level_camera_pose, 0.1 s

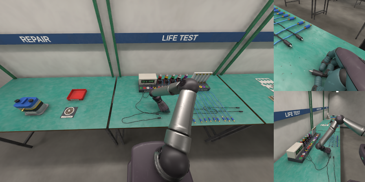R 297 789 475, 45 87 18, 38 -1 -92, 6, tips 18 32 106, 18 62 108, 6 43 75, -10 40 66, -21 39 60. Base. Camera 785, 0 74 67, 100 0 0
R574697369545587518538499408006t500500500i500500500m500500500r500500500l500500500 B500500500

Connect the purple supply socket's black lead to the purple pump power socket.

R574698369545587518538500408006t500497500i501495500
